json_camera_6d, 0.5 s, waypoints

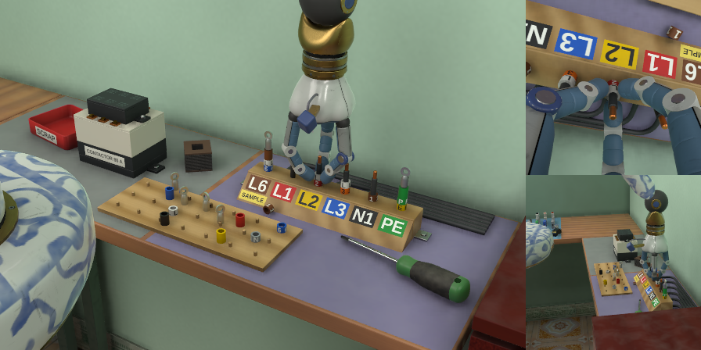R 81 -6 990, -1 88 48, -68 -36 64, 12, tips 0 -14 146, 12 7 146, -12 7 146. Base. Camera 1243, 1 -88 -48
{"arm": {"position": [0.081, -0.006, 0.990], "rotation": [-0.734, 0.323, -0.598, -0.680, -0.358, 0.640], "gripper": 0.012, "thumb": [0.000, -0.014, 0.146], "index": [0.012, 0.007, 0.146], "middle": [-0.012, 0.007, 0.146]}, "base": [0.000, 0.000, 0.000]}

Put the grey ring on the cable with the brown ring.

{"arm": {"position": [0.080, -0.041, 0.970], "rotation": [-0.734, 0.323, -0.598, -0.680, -0.358, 0.640], "gripper": 0.015, "thumb": [0.000, -0.016, 0.146], "index": [0.013, 0.009, 0.146], "middle": [-0.014, 0.008, 0.146]}, "base": [0.000, 0.000, 0.000]}
